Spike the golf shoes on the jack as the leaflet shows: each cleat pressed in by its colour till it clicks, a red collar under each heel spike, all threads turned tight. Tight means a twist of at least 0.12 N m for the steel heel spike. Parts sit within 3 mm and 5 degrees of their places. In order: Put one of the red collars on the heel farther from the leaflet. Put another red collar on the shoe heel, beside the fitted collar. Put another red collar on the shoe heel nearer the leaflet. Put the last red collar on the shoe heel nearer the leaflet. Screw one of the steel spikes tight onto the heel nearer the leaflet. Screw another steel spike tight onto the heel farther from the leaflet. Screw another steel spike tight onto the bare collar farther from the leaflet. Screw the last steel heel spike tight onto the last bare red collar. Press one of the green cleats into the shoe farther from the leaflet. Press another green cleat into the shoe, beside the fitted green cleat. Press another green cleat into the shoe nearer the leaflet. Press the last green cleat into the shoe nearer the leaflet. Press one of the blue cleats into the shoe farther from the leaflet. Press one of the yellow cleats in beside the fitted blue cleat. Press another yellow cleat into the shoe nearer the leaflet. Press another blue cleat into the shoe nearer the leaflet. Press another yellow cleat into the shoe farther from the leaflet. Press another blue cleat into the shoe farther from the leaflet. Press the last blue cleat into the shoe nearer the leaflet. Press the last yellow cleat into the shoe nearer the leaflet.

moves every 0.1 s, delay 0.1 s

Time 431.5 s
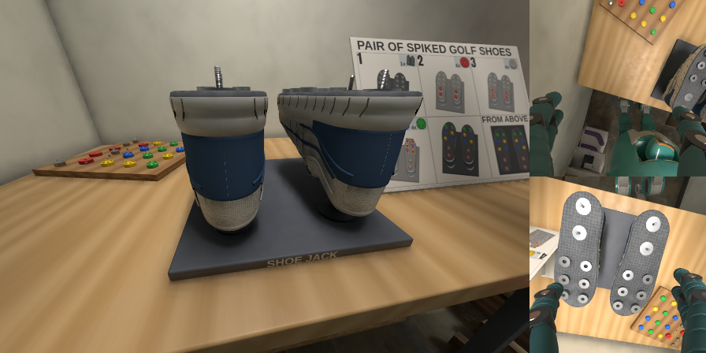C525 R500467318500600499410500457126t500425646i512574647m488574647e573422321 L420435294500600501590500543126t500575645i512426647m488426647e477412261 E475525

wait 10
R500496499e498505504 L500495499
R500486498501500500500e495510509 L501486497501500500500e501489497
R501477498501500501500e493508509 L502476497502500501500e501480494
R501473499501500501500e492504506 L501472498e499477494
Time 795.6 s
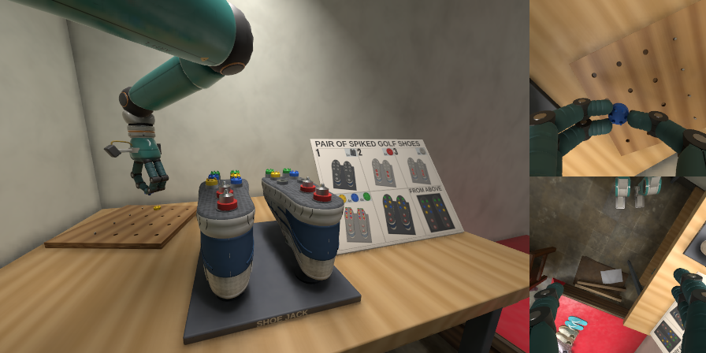C511 R579475257499600500430500572126t500425646i512574647m488574647e607450196 L421529372500600500412500547015t500519630i512487631m488487631e483457336 E546511

L544458489499504500500i500505497
L545460488499504500500
L547464487499504500500
L552475486499504500500
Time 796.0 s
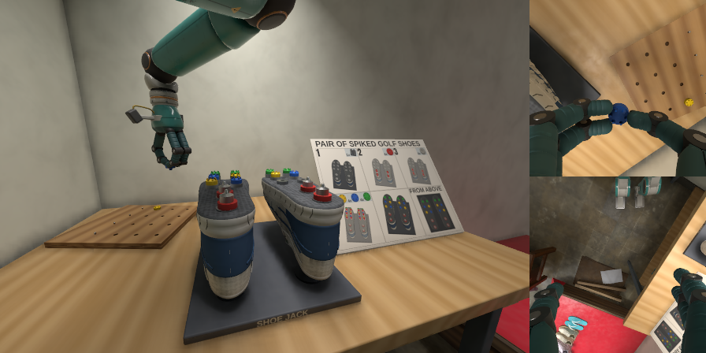C511 R579475257499600500430500572126t500425646i512574647m488574647e607450196 L441511367499600501415499553014t500519629i512487631m488487631e499447323 E546511

L556486485499505499500e532493460
L559494485500505499500t500497499i500504498e530498459
L560498485500504500500m500503498e528503458
L559501484499504500500
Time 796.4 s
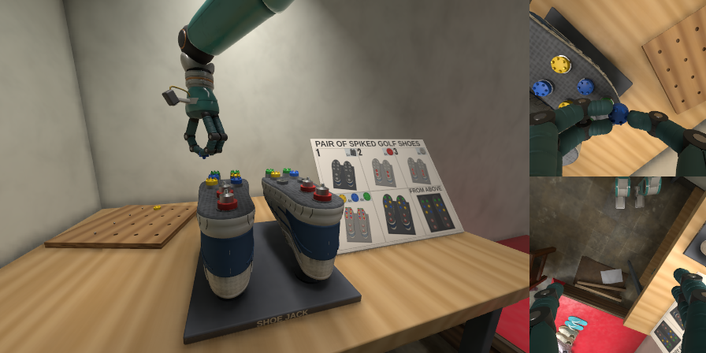C511 R580475257499600500430500572126t500425646i512574647m488574647e607450196 L469505360499600501419499559014t500519630i512487631m488487631e516444301 E546511

L559500484499504499500
L559500484500504499500
L558501485500505500500
L550503486499505500500
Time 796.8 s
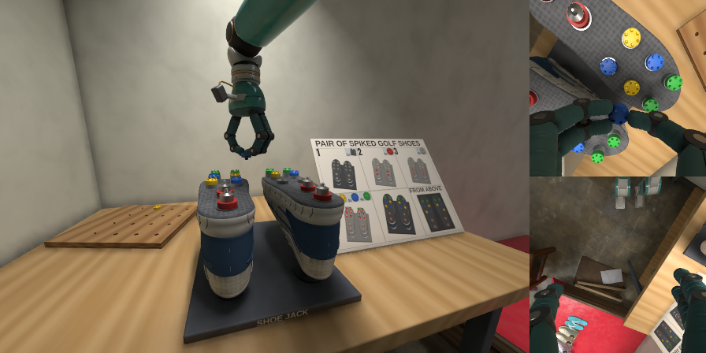C511 R579475257499600500430500572126t500425646i512574647m488574647e607450196 L492505353500600500423499563014t500519630i512487631m488487631e523447287 E546511

L540505489500504499500
L527507493500503499500e503503486
L516508496500503499500
L507505499
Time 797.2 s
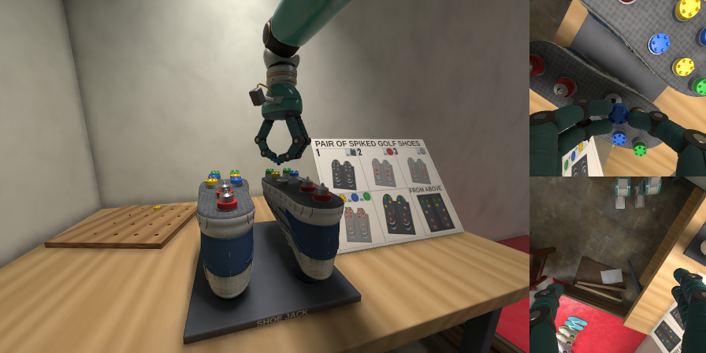C511 R579475257499600500430500572126t500425646i512574647m488574647e607450196 L507508349500600500426500568014t500519630i512487631m488487631e526451277 E546511

hold
L500501500
hold
L500501500
L500507499
